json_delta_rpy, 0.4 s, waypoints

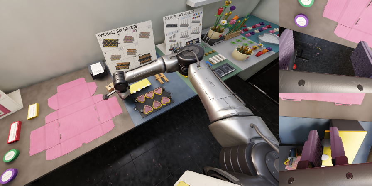R 541 -158 831, 8 1 -100, 99 13 9, 17. L 620 407 1043, 0 0 -100, 0 -100 0, 94. Camera 215 -42 1398, 42 -32 -85, -61 -79 0

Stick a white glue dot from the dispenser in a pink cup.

{"right": {"position": {"x": -7.2, "y": 0.0, "z": -2.7}, "rotation": {"roll": 0.8, "pitch": -6.5, "yaw": 0.0}, "grip": 0.17}, "left": {"position": {"x": -0.4, "y": -0.2, "z": -0.2}}}
